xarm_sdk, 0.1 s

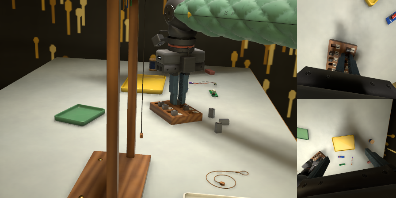R 858 -197 268, 0 0 -100, 0 -100 0, 110. L 748 55 33, 0 0 -100, -90 -44 0, 12. Camera 825 957 317, -1 -95 -30, -100 0 3
right.set_servo_cartesian([858.1, -197.2, 268.0, 179.9, 0.1, 0.0])
right.set_gripper_position(850)
left.set_servo_cartesian([747.8, 55.2, 32.6, -179.9, -0.2, -64.2])
left.set_gripper_position(93)

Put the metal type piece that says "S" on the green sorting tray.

left.set_servo_cartesian([747.7, 55.1, 33.6, -179.9, -0.2, -64.2])
left.set_gripper_position(63)
